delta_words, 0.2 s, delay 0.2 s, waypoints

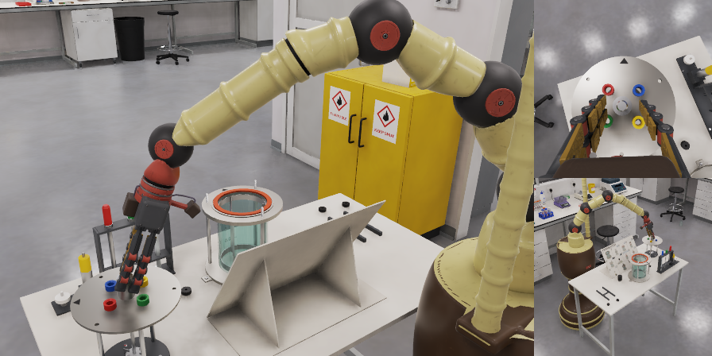R -271 581 829, -35 93 -12, -31 1 95, 56. Base. Camera 810, 0 41 91, 100 -1 0

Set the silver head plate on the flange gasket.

R left 2 down 8 near 1 tipaway 0 B500500500
